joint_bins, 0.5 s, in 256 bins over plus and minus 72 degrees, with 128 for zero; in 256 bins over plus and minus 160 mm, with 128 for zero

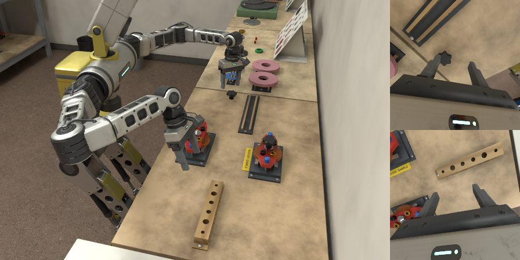R joints 109 71 -97 125 -97 87 64, 415 -292 953, 34 -7 -94, -19 -98 0, 80. L joints 85 61 -79 90 -91 96 -24, 472 349 893, 0 -3 -100, -79 -61 2, 66. Torso joints 327. Base. Camera 582 -1145 1639, -15 82 -56, 98 18 1

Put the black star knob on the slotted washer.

128 128 128 128 128 128 128 186 122 129 126 119 124 122 125 154 128 128 128 128
